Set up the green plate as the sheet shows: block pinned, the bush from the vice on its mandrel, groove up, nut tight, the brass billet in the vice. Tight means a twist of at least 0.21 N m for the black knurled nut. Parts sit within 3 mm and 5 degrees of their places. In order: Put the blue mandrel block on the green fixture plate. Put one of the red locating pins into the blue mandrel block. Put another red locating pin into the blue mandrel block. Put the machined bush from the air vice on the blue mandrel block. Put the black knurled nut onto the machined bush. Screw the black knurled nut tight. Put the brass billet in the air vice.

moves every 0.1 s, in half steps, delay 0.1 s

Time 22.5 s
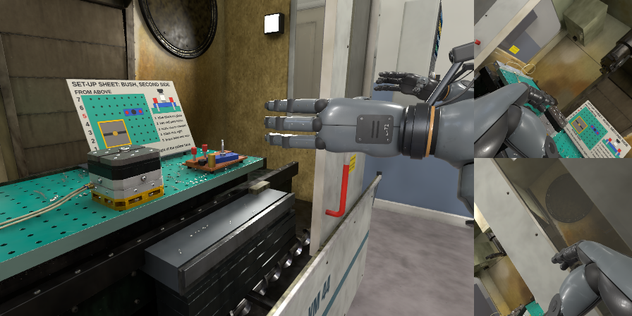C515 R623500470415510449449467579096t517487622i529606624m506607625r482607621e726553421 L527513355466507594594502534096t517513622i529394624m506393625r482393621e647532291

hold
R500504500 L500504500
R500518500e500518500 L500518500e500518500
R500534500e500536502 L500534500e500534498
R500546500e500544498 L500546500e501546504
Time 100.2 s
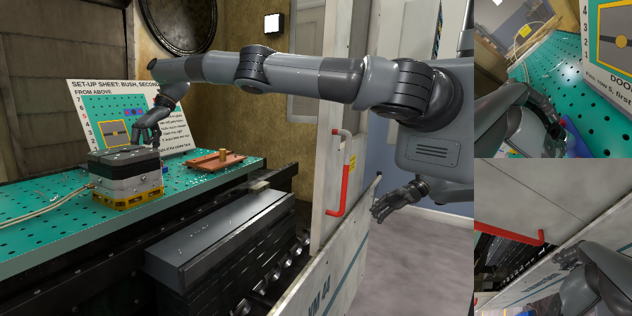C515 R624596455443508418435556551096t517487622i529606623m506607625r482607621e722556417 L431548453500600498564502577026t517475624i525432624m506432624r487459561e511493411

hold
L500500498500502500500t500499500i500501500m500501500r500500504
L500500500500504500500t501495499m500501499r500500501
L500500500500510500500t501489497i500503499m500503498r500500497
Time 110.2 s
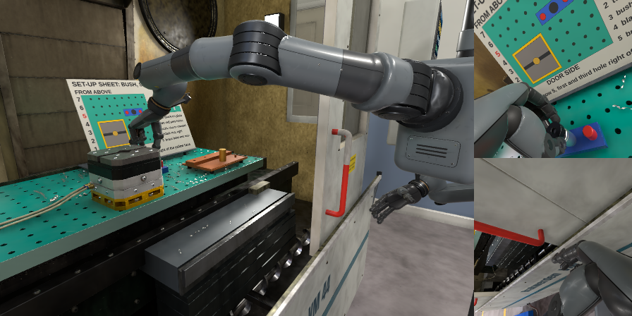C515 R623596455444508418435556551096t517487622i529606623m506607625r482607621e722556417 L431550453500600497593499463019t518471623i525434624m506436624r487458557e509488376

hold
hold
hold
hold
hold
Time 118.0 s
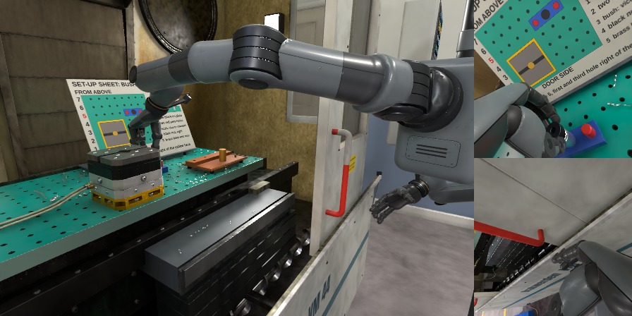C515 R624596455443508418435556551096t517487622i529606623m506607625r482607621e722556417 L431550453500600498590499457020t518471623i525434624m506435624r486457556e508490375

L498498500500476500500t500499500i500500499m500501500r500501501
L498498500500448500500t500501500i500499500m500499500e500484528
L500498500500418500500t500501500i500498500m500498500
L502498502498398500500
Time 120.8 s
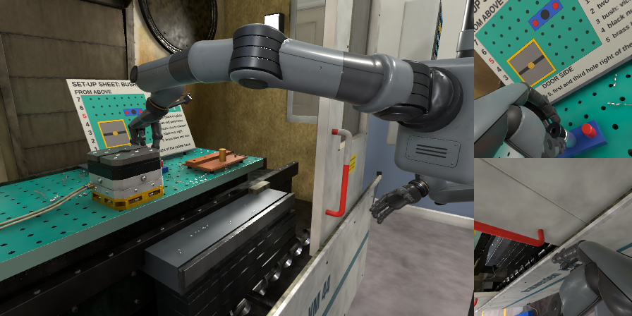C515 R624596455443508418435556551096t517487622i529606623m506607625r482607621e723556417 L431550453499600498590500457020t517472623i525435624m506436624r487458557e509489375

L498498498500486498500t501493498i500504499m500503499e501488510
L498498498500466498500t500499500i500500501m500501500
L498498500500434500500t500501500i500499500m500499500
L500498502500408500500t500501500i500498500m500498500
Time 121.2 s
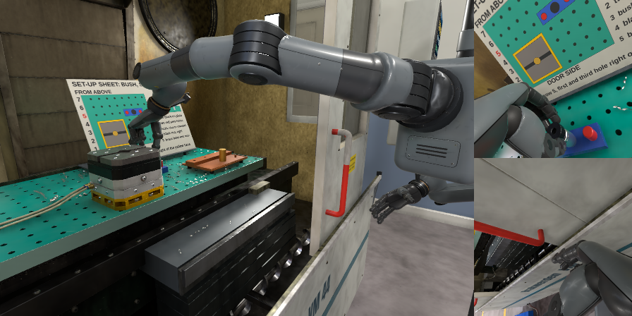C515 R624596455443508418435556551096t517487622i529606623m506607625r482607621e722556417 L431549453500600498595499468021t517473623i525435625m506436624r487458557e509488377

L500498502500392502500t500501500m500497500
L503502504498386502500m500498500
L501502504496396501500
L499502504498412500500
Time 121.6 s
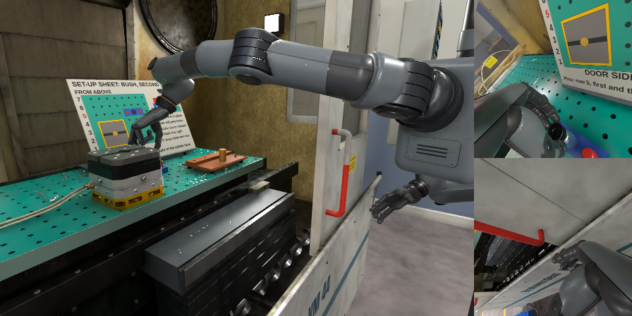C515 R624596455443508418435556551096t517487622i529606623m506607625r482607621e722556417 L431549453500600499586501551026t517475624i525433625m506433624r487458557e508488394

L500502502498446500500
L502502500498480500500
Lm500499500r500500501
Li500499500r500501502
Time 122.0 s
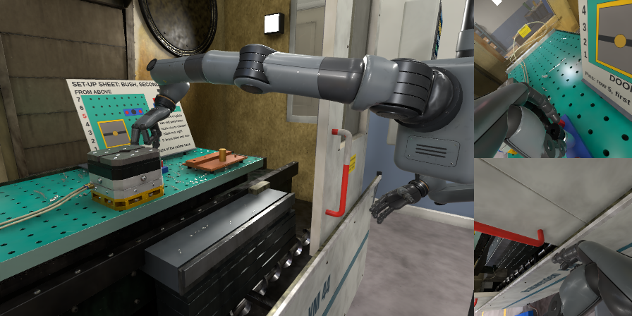C515 R623596455443508418435557551096t517487622i529606623m506607625r482607621e722556417 L430549453500600498564502577026t517475624i525433625m506433624r487458557e511492411

Li500502500m500501501r500502510
Lt500498500i500501500m500500501
L502500500t500493499i500503500m500502500r500500505
Lt501487497i500506499m500505498r500499498
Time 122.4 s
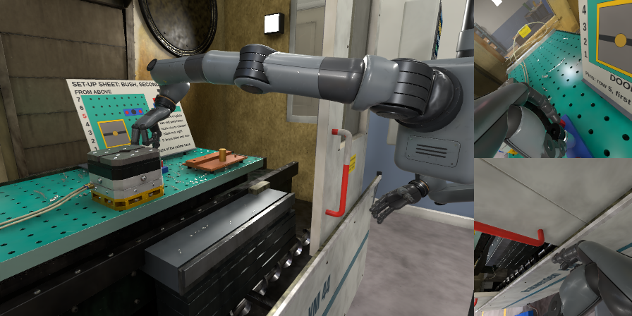C515 R624596455443508418435557551096t517487622i529606623m506607625r482607621e722556417 L430549453500600498565502576025t517475624i525434625m506433625r487460565e511492411

L502500498500504500500t501484496i499508498m500507497r500500497
L502500498500520498500r500500497
L502498498500538498500i499508497m500506498r500500497
L500498498502568500500t501486496
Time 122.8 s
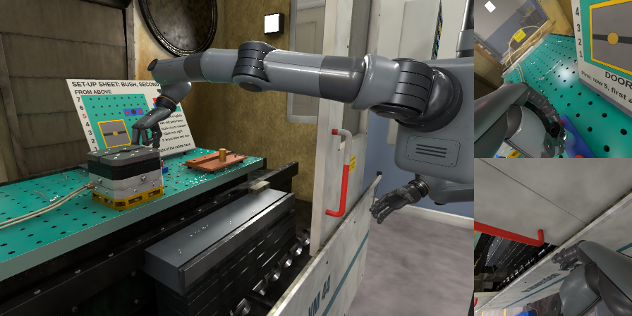C515 R624596455443508418435557551096t517487622i529606623m506607625r482607621e722556417 L431549453500600497572502569019t517471623i525435625m506435624r487459563e510491408

L500496498502598500500r500500497
L500496498502614500500i499508498
L497498496502616500500r500499497
L498498498502598500500
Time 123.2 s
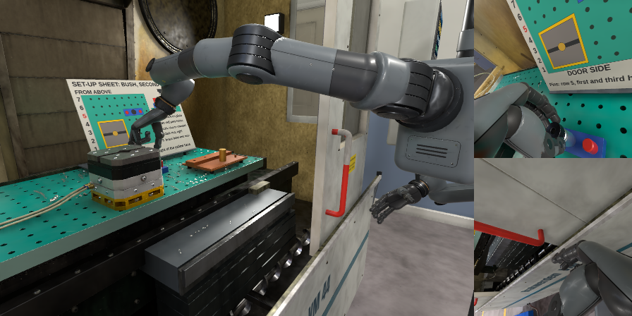C515 R624596455444508418435556551096t517487622i529606623m506607625r482607621e722556417 L431550453501600498600500503019t517471623i525435624m506435624r487459559e508487386

L498498498502576502500
L498498498502546502500m500505498r500499498
hold
hold
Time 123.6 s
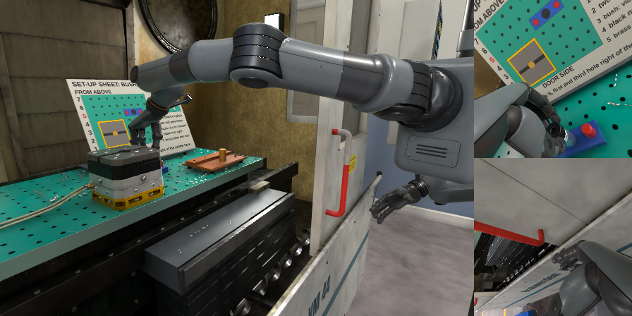C515 R623596455444508418435556551096t517487622i529606623m506607625r482607621e722556417 L431550453500600498590499457019t517471623i525435624m506435624r487458557e509489375

L498498498500500500500
hold
Lt500488497i499507498m500504499
L498498500500488500500t500495499i500503500m500502500
L498498500500470500500t500501500i500499500m500499500
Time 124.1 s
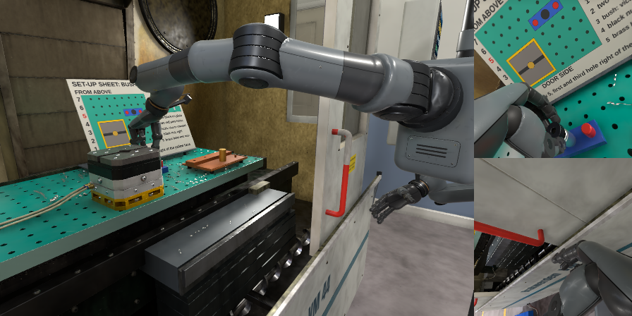C515 R624596455443508418435556551096t517487622i529606623m506607625r482607621e722556417 L431550453500600498591499458020t517471623i525435624m506435624r486457556e509489375

L498498500500440500500t500501500i500499500
L500498500500412500500t500501500i500498500m500498500e498484557
L502500502500396500500t500501500m500498500
L503500504498388500500i500499500
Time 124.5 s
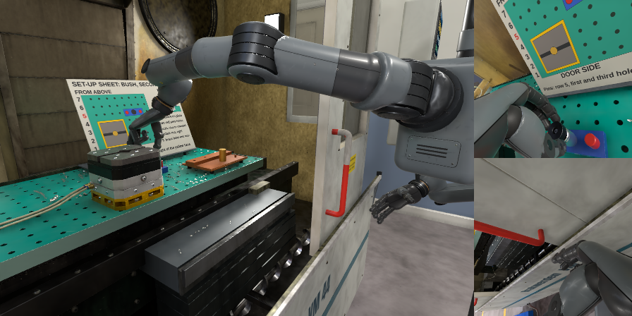C515 R623596455444508418435556551096t517487622i529606623m506607625r482607621e722556417 L431549452501600499600500508025t517474624i525433625m506434624r486457556e508487382

L501502504498394500500
L499502504498408500500
L500502500496438501500
L502502500498472500500
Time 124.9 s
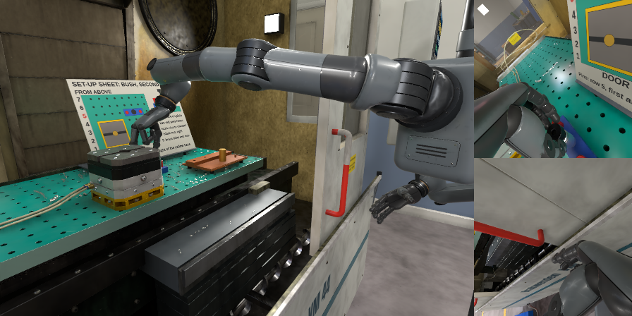C515 R623596455443508418435557551096t517487622i529606623m506607625r482607621e722556417 L430549453500600499569501572026t517475624i525432625m506433624r486457556e509490405

Lr500500501
Lr500501503
Lt500499500i500501500r500502506
Lr500502509
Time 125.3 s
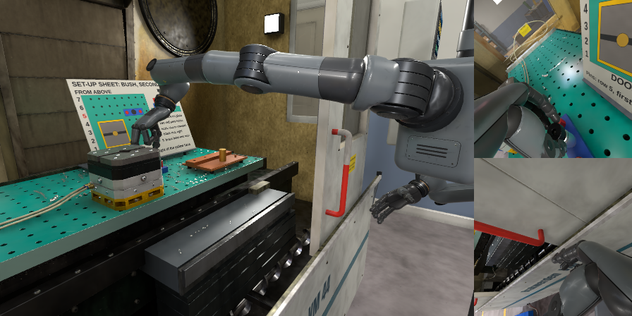C515 R624596455443508418435556551096t517487622i529606623m506607625r482607621e722556417 L431549453500600499564501577026t517475624i525432625m506433624r487458558e511492410

L502500502498502500500t500494499i500503499m500501500
L502500500t501489498i500505499m500504499r500500501
L500500498500504500500t501484496i499508498m500506498r500500497
L500498498500516500500t501488497i499507499m500504499
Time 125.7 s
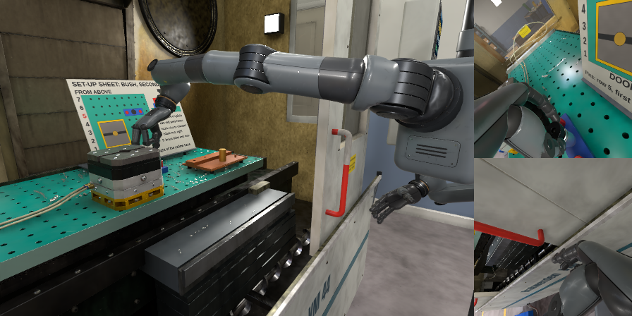C515 R623596455443508418435557551096t517487622i529606623m506607625r482607621e722556417 L431549453500600498565502576022t517472623i525433624m506434624r487460565e511492410

L502498498500532500500t501488497i499507498m500505499r500500497
L502498498500562498500r500500497
L500496498502592498500t501487497i499508498
L500496498502610498500t501485496i499508498m500506498r500499497
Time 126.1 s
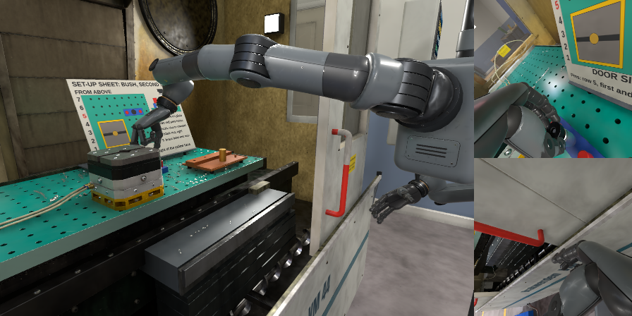C515 R624596455444508418435557550096t517487622i529606623m506607625r482607621e722556417 L431549453500600497587501548020t517471623i525434624m506435624r487460560e508489400

L499498496502616500500
L498498498502604500500t501486496m500505498r500499498
L500498498502582500500t501487496m500504498r500499498
L498498498502552500500i499507498
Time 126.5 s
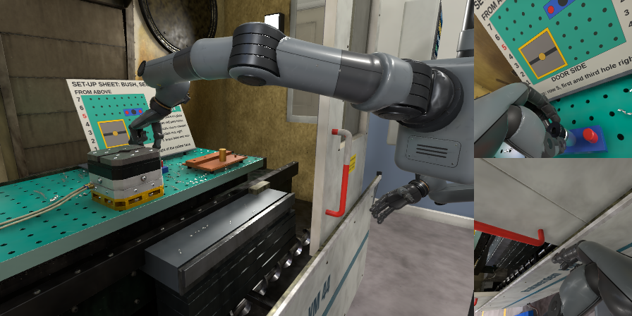C515 R624596455444508418435556551096t517487622i529606623m506607625r482607621e722556417 L431550453500600497596499472020t517471623i525434625m506436624r487459558e508488379

L498498500502522500500t500488497m500504499r500499499
hold
Lt500487496i499508498
hold
hold
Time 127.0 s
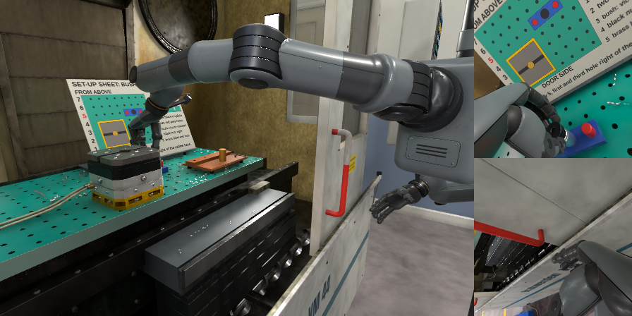C515 R624596455444508418435556551096t517487622i529606623m506607625r482607621e722556417 L431550453500600497590499457020t517471623i525434625m506435624r486457556e508489375

L500498498t500488497i499507498m500504498
hold
hold
L500496498500486500500t500491498i500505499m500503499
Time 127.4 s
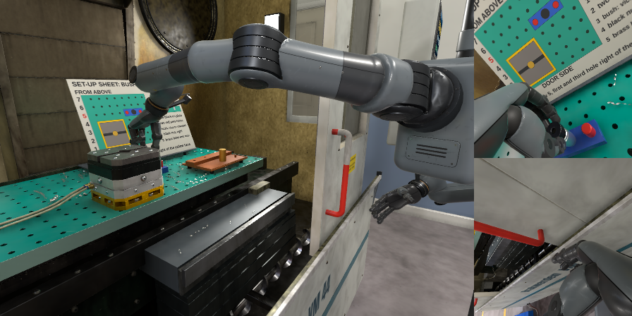C515 R623596455443508418435557551096t517487622i529606623m506607625r482607621e722556417 L431550453500600498590499457020t517471623i525434625m506435624r486457556e508489375

L498496498500464500500t500497500i500501500m500501500e500486518
L500498500500434500500t501500500i500499500m500499500
L500498500498408500500t501501500i500499500m500499500
L500500502498394500500t500501500i500498500m500497500
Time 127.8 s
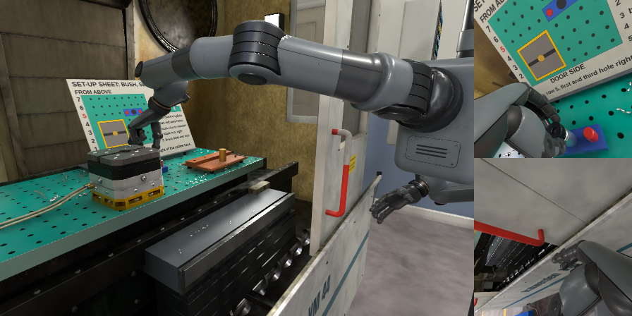C515 R623596455443508418435556551096t517487622i529606623m506607625r482607621e722556417 L431549453501600498599499483022t517473624i525433625m506435624r486457556e508487379

L503500504498388502500t500501499
L501502504498396502500
L499504504498412500500
L500504502498444500500t501499500
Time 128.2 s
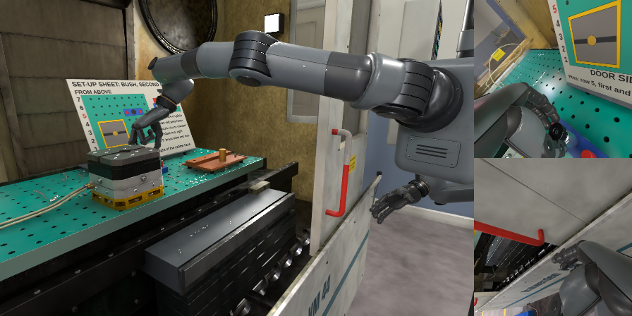C515 R624596455443508418435556551096t517487622i529606623m506607625r482607621e723556417 L431549453500600499581501558027t517475623i525431625m506432624r486457556e508489400

hold
Lr500501503
Lt500501500m500499500r500501505
Lt499500500r500501505
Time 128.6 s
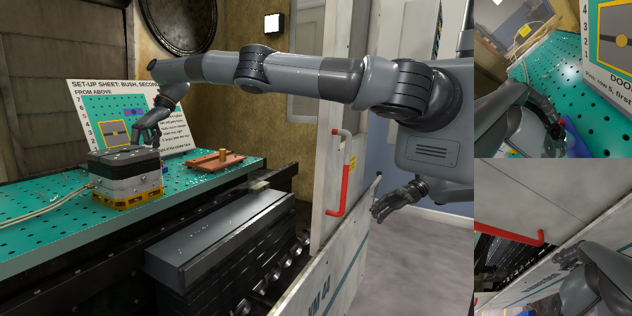C515 R624596455443508418435557551096t517487622i529606623m506607625r482607621e723556417 L431549453500600498564502577027t518475623i526431625m506432624r487458557e510492410

Lt499500500
Lr500501502
L502500500
hold
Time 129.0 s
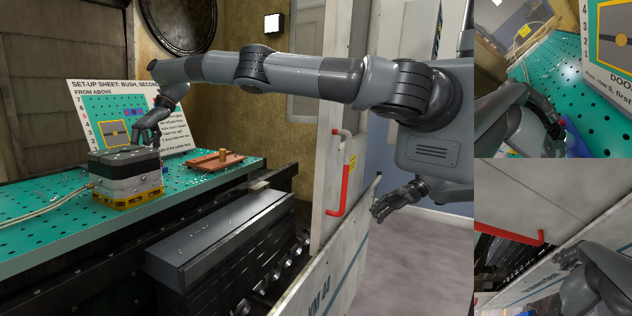C515 R623596455443508418435557551096t517487622i529606623m506607625r482607621e723556417 L431549453500600498565502576028t517475623i526431625m506431624r487459562e510492410

L500500500r500500501
Lr500500502
Lr500500502
Lt500496500i500504499m500504500r500500503
Lt500495500i500504499
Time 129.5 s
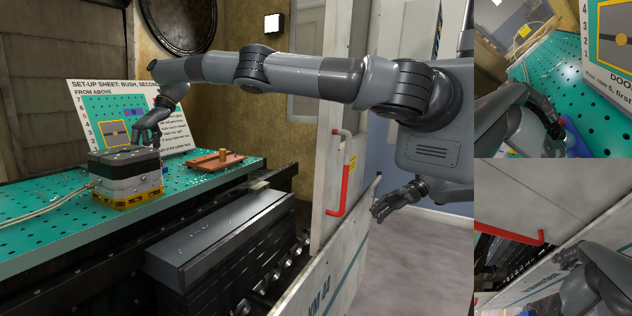C515 R623596455444508418435556551096t517487622i529606623m506607625r482607621e722556417 L431549453500600498565502576028t517476623i526431625m506431624r487460564e510492410

Lt500499500i500501500m500499500
L500500500500502498500t500495499i500502500m500500499r500500499
L500500500500510498500t501489497i500505499m500503499r500500497
L502500500500528500500t501485496i499507498m500506498
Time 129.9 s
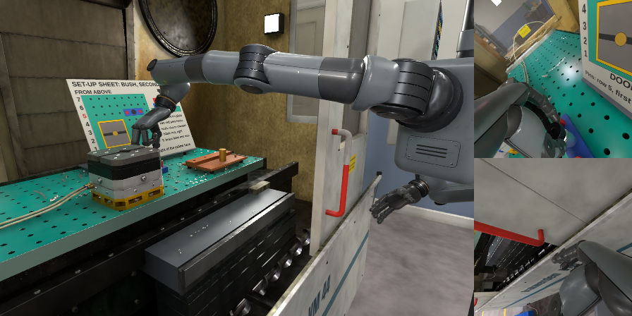C515 R624596455443508418435556551096t517487622i529606623m506607625r482607621e723556417 L431549453500600498565501576024t517474624i525433625m506433624r487460566e510492410

L502498498500552500500t501487496r500500497
L500496498502584500500t501487496i499509498m500506498r500500497
L500496498502608500500r500500497
L499498496502616498500r500500497
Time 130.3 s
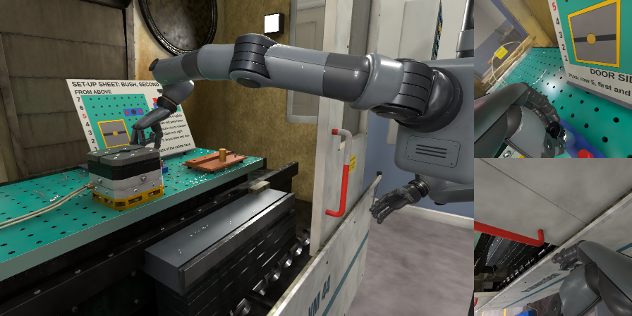C515 R624596455443508418435557551096t517487622i529606623m506607625r482607621e723556417 L431549453500600498589501545020t517471623i525434624m506435623r487460562e508488396

L498496498502608500500r500500497
L498498498502588502500
L500498498502562500500m500504499r500499498
L500498498502530500500
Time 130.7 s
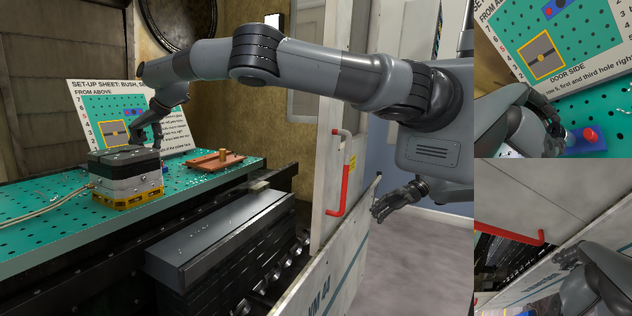C515 R623596455444508418435556551096t517487622i529606623m506607625r482607621e723556417 L431550453500600497595499470020t518472623i525434625m506435623r487460558e508489377

hold
Lr500499499
hold
hold
hold
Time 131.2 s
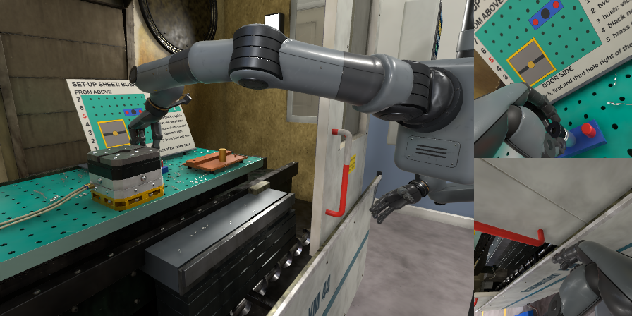C515 R624596455443508418435557551096t517487622i529606623m506607625r482607621e723556417 L431550453500600498590499457020t518472623i525434625m506435624r486458557e509490375

hold
L500498498
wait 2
L498496498500486500500t500492498i500505499m500503499e499488510
L498496498500466500500t500499500i500501500m500501500
L500496500498434500500t500501500i500499500m500499500
L502498502498408498500t500501500i500498500m500498500
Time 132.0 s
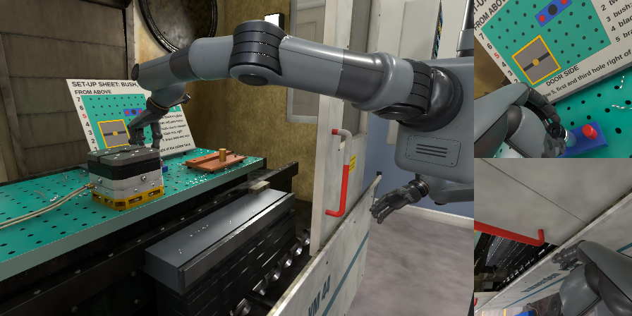C515 R624596455443508418435556551096t517487622i529606623m506607625r482607621e722556417 L431549453500600498595499469022t517473623i525434625m506435624r486458557e509488376

L501498504498394500500
L503502504498388502500
L501502504498396502500
L498504502498412500500
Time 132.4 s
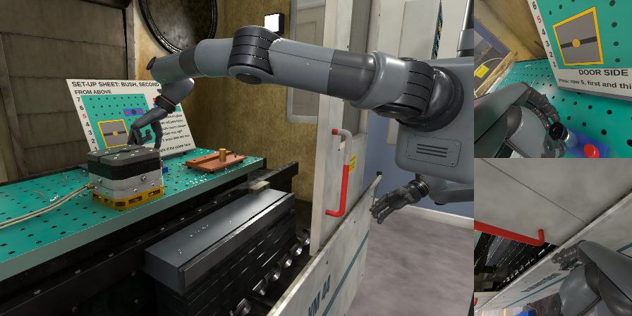C515 R624596455444508418435556551096t517487622i529606623m506607625r482607621e722556417 L431549453500600499591500542025t517475623i525432625m506433624r486458557e508488393

L500504500498444498500t501499500
L502502500498478500500t501499499
L502500498498496500500
hold
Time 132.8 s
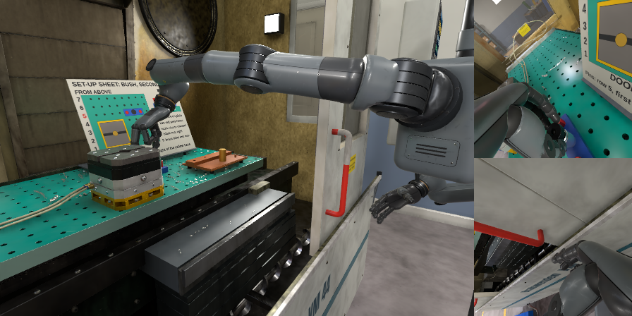C515 R623596455443508418435557551096t517487622i529606623m506607625r482607621e722556417 L431549453501600498564501577025t517474623i525432625m506433624r486458557e511492410

Lt500499500
hold
hold
L500500500t499502501i500504500m500503501r500502510
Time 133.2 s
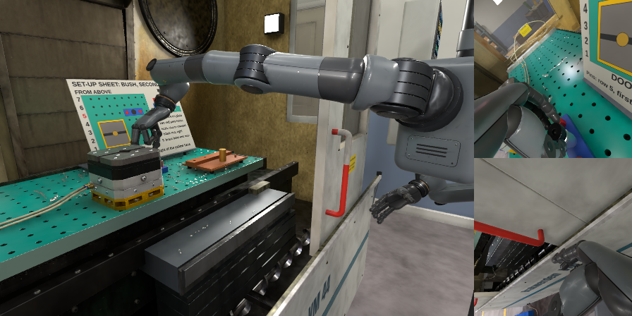C515 R624596455443508418435557551096t517487622i529606623m506607625r482607621e722556417 L431549453500600498564502577026t518475623i525432625m506433624r486458557e511492411

L500500500500502500500t499498500i500503499m500501500
L500500502500504500500t500491499i500506499m500504499r500501505
L500500502500506500500t501484496i499508498m500506497r500500498
L502500500500522500500t501488497i499507498m500505498
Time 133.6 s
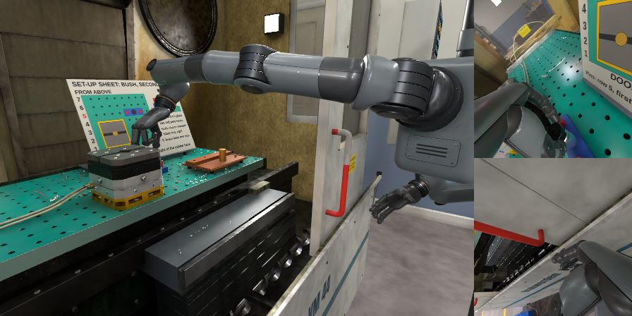C515 R623596455444508418435556551096t517487622i529606623m506607625r482607621e722556417 L431549453500600498565502576022t517474623i525435624m506435624r487460565e511492410

L502498500500544500500t501491498m500504499r500500497
L500498498502576500500r500500497
L500498498502602500500
L500498498502614500500t501490498r500500497
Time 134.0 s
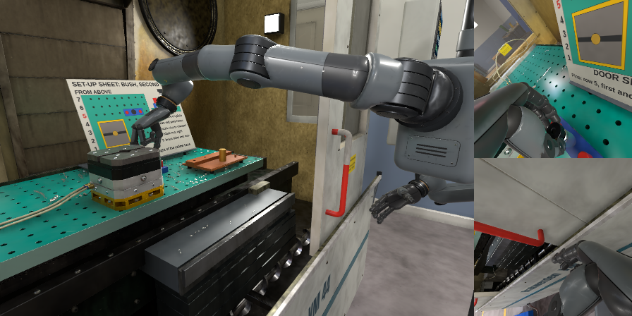C515 R623596455444508418435557550096t517487622i529606623m506607625r482607621e722556417 L431549453500600497587501550020t517472623i525435624m506436624r487460561e508489397

L500498498502612498500t501488497i499507498m500505498
L500498498502594500500t501486496i499508498r500499498
L500498498502570502500m500506498
L498498498502538500500r500499499
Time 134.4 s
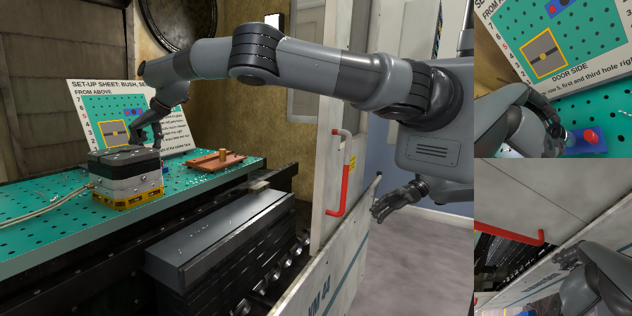C515 R623596455444508418435556551096t517487622i529606623m506607625r482607621e722556417 L431550453500600497596499473020t517472623i525436624m506437624r487459558e508488377

L498498498502512500500r500499499
hold
L498498500500500500500t500491498i500506499m500503499r500499499
hold
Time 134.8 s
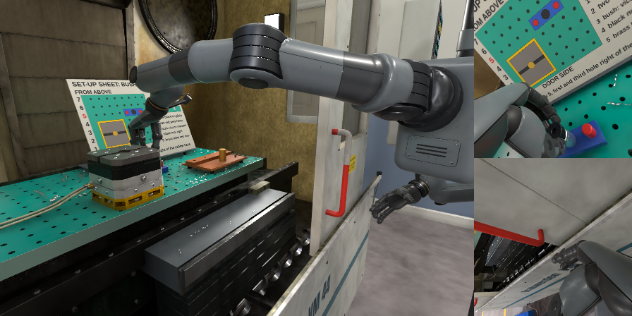C515 R624596455443508418435557551096t517487622i529606623m506607625r482607621e722556417 L431550453500600498590500457019t517472623i525436624m506437624r487458557e509489375

hold
L500498498500484500500t500493499i500504499m500502499
L498498498500464500500t500498500i500501500m500501500e500486518
L500498500500436500500t501500500i500499500m500499500
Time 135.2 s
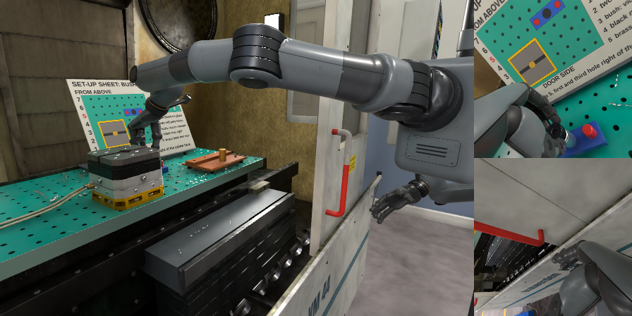C515 R623596455443508418435556551096t517487622i529606623m506607625r482607621e722556417 L431550453500600498592499461020t517473623i525436625m506437624r486457556e508489375

L502498500500408500500t501501500i500498500
L502500502500392500500t500501500i500498500m500498500
L503502504498388500500t500502500i500498500m500498500
L501502504496396501500m500498500
